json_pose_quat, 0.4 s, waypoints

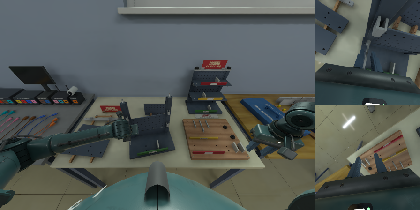R 307 -397 223, 1 -1 -100, 37 93 0, 38. L 452 157 126, 49 10 -87, 20 -98 0, 20. Base. Head 0 42. Camera 113 0 642, 74 0 -67, 0 -100 0
{"right": {"position": [0.307, -0.397, 0.223], "rotation": [0.006, 0.188, 0.982, -0.003], "gripper": 0.038}, "left": {"position": [0.452, 0.157, 0.126], "rotation": [0.024, -0.961, -0.097, -0.258], "gripper": 0.020}, "base": [0.000, 0.000, 0.000], "head": [-0.001, 0.733]}

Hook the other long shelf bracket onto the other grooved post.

{"right": {"position": [0.351, -0.386, 0.205], "rotation": [0.042, 0.380, 0.924, 0.011], "gripper": 0.024}, "left": {"position": [0.427, 0.166, 0.177], "rotation": [0.018, -0.976, -0.098, -0.193]}}
